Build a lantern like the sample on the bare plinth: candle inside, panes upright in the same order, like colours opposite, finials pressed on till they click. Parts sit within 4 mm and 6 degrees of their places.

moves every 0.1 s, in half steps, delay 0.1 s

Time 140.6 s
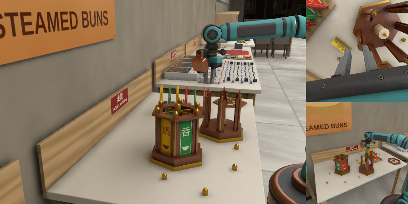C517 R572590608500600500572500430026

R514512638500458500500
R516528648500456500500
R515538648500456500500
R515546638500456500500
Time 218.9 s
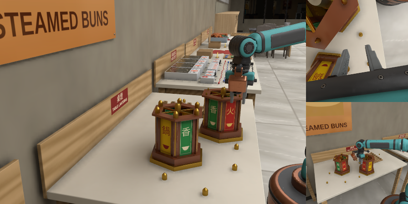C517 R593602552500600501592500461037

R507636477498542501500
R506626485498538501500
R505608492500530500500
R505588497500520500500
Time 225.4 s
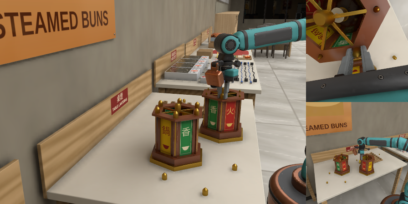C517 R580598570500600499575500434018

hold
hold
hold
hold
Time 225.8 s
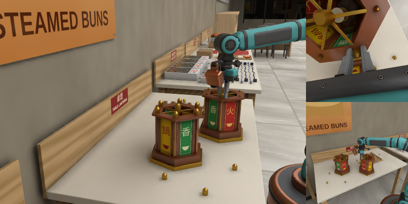C517 R580598570500600500575500434018

hold
R501496502500500500514
hold
hold
hold
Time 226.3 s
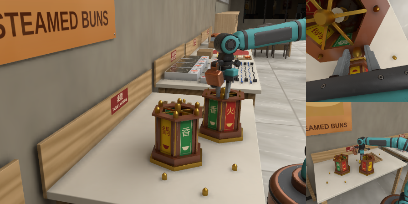C517 R580597570500600500575500434032

R503486500
R503462500
R502440496
R502430487
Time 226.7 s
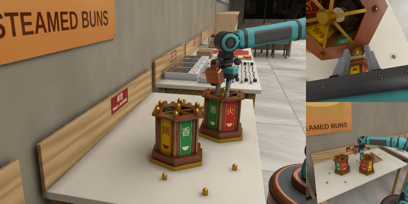C517 R580595570500600500575500434032

R504442468
R502470442
R503502415500500500506
R501536392
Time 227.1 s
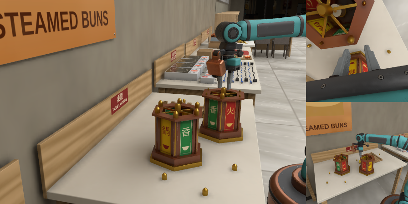C517 R580586565500600500575500434032

R502560378
R503578373
R503586373
R502590375
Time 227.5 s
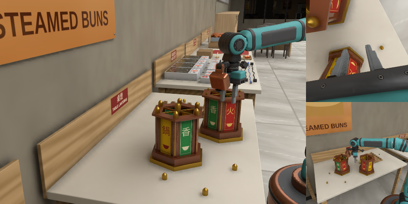C517 R580597542500600501575500434038

R501596377
R504600380
R503602385
R503600397
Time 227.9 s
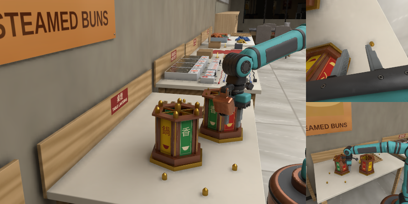C517 R580614520500600501575500434038

R501598414
R501590435
R503576458
R503558479
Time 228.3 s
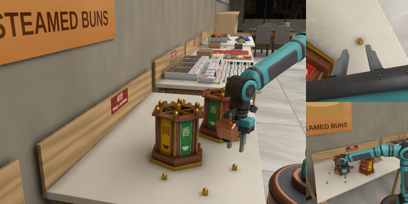C517 R580629506500600501575500434038

R502540493
R503520500
R501506502
hold
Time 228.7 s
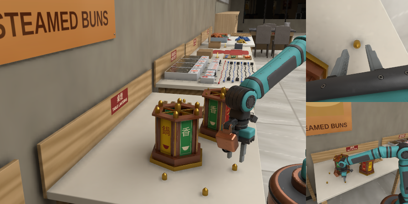C517 R580638504500600500575500434038

hold
R503512500
R503526500
R503538500
R501540502
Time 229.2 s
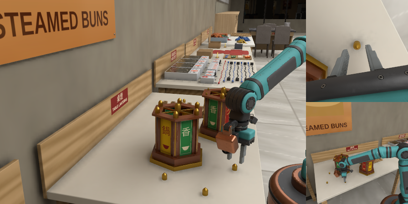C517 R580639504500600500575500434038

R501534502500500500500
R501526502
R501514502
hold
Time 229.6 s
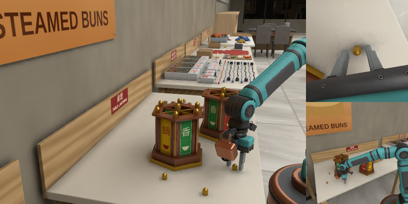C517 R580647504500600500575500434038

hold
R503498500500500500462
hold
hold
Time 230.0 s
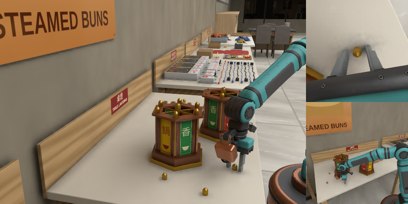C517 R580648504500600500575500434036

hold
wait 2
R503472503
R504446507
R508412525
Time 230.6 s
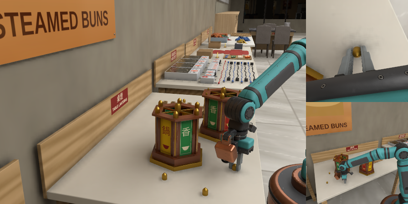C517 R580647504500600500575500434018

R514396543
R521384569
R527384588
R532388603
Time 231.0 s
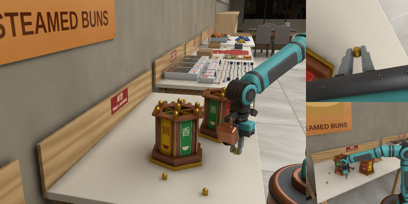C517 R582631510500600500575500434018

R535394610
R536402614
R538406619
R536410623
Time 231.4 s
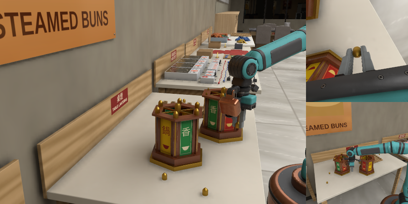C517 R586614526500600499575500434018

R537412624
R539416626
R537422624
R536434617
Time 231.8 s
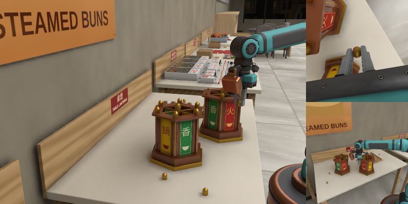C517 R593597550500600499575500434018

R531448606
R527472588
R521494572
R514514546
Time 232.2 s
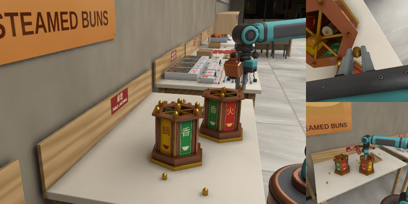C517 R599588569500600499575500434018

R508524525
R504522507
hold
hold
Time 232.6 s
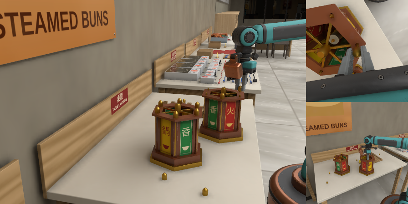C517 R601591575500600500575500434018

R503498500
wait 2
R501502502
R501506502
R503510500
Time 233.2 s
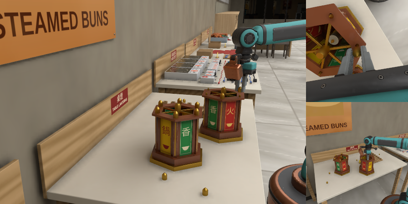C517 R601592575500600500575500434018

R503512500
R503512500
R503512500
R503512500
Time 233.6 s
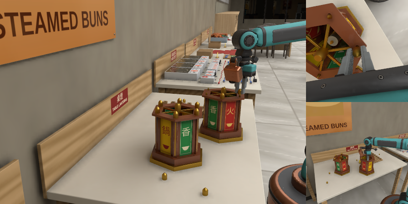C517 R601594575500600500575500434018

R503512500
R501512502
R501512502
R503512500
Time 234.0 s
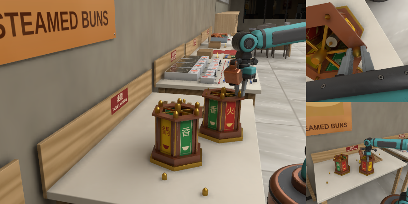C517 R601597575500600500575500434018

R503512500
R503518500
R501522502
R501526502
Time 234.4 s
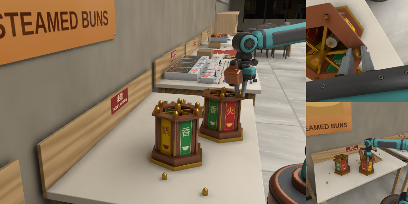C517 R601597575500600500575500434018

R502498499
R502496499
hold
hold
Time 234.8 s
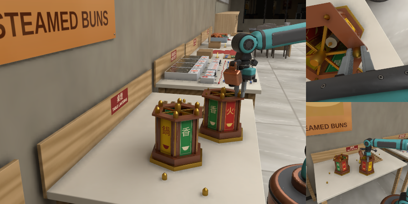C517 R601598575500600500575500434018

hold
hold
R503496500500500500514
hold
hold
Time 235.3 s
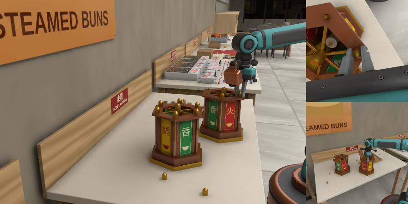C517 R601598575500600500575500434021

hold
R501492502
R501472502
R498450501
R487438506
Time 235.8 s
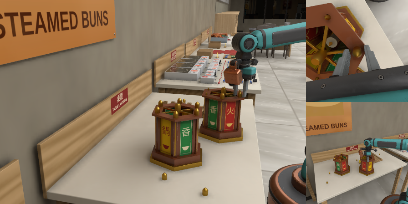C517 R601596575500600500575500434032

R468440515
R436458527
R407476539500500500506
R382492548
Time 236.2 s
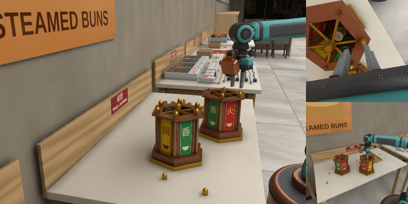C517 R597587576500600500575500434032

R369504554
R363514556
R362520558
R363526556
